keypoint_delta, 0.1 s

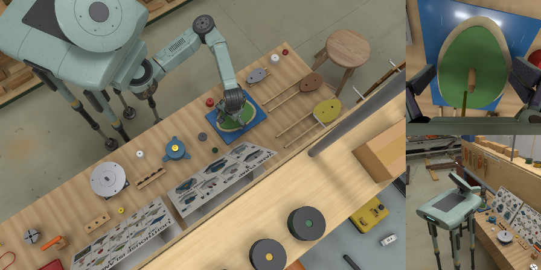R 144 1369 540, 6 100 5, -72 1 70, 120. Base. Camera 1412, 1 95 32, 100 -1 0

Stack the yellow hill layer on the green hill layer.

R501475495498500515497499487 B500500500
